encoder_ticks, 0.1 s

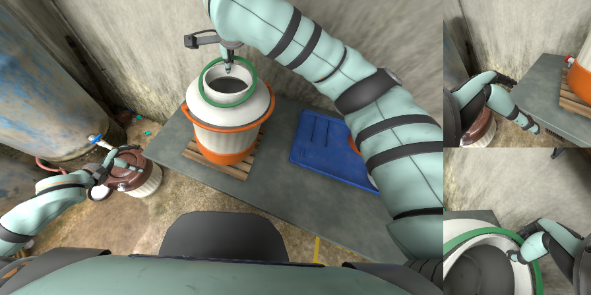R joints 89 27 -48 96 90 -134 118, 547 4 1092, 12 -5 -99, 99 0 12, 16, tips 13 25 104, 18 54 105, 4 54 105. L joints -29 61 7 140 40 -41 98, 348 302 879, 32 -62 -71, -88 -47 0, 81, tips 13 11 103, 18 -88 104, 3 -90 105. Torso joints 231. Base. Camera 137 5 1339, 50 2 -87, 4 -100 0
3065,2356,1499,3145,3076,520,3386,16,13,25,104,18,54,105,4,54,105,1714,2740,2123,3642,2504,1583,3162,81,13,11,103,18,-88,104,3,-90,105,231,0,0,2048

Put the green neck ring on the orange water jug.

3073,2357,1503,3136,3082,520,3384,17,13,24,105,17,53,105,4,54,105,1714,2740,2123,3642,2504,1583,3162,81,13,11,102,18,-90,104,3,-90,105,231,0,0,2048
